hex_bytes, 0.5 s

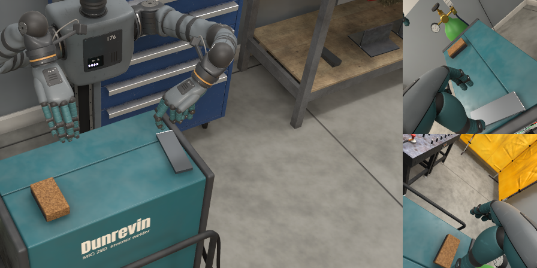R -217 1083 1119, 0 100 0, 52 0 -86, 96, tips 15 -12 123, 21 106 124, 4 106 125, -13 107 122, -28 104 102. L 44 1211 1275, 0 100 0, 89 0 47, 67, tips 15 -6 125, 24 -88 126, 6 -87 125, -10 -40 66, -21 -40 59. Camera 1339, 7 70 71, 100 -9 0

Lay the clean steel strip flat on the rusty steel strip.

8008008008008008000008008008008008008008008008008008008008008008008088067D08008008004D5800800800800800800800800800800800800800800800
